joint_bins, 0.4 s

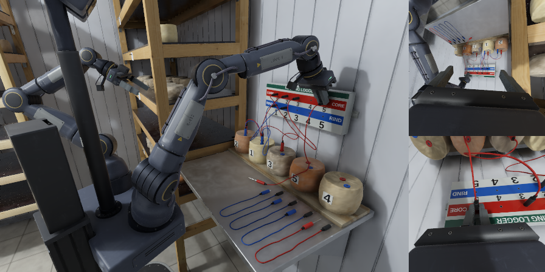R joints -10 32 -51 44 14 67 -11, 620 -478 1236, 55 -22 -81, 36 93 -1, 11. L joints -31 -39 8 113 4 64 -17, 231 103 1292, 52 -63 -58, 77 64 0, 110. Torso joints 519. Base. Camera -214 -681 1404, 67 65 -36, 68 -73 -5

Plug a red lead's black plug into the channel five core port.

129 129 128 126 129 130 128 60 128 128 128 128 128 128 128 255 128 128 128 128
